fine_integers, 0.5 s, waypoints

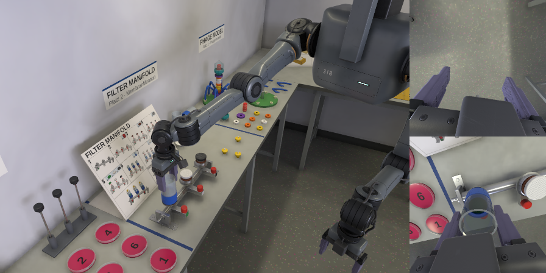R 692 -266 162, 0 0 -100, -96 -29 0, 56. L 438 275 61, 0 0 -100, 0 -100 0, 94. Base. Camera 1116 437 904, -54 -63 -56, -76 65 0
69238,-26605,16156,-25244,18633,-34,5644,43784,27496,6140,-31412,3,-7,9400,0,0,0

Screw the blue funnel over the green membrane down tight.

69235,-26601,16147,-12834,28649,-58,4618,43766,27473,6135,-31416,2,-1,9400,11,-2,4
